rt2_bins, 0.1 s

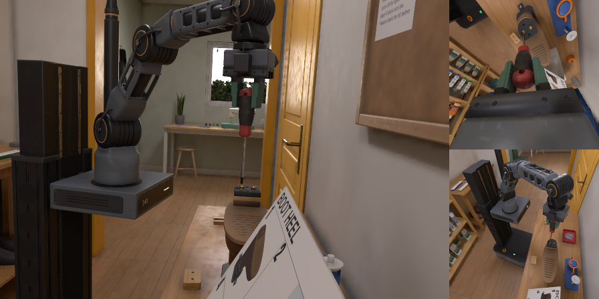R 511 -278 383, 0 -1 -100, 98 -18 1, 31. Base. Camera 637 -1035 390, -21 97 -14, 97 22 5

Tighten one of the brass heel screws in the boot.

0 128 129 126 128 128 128 197 128 128 128
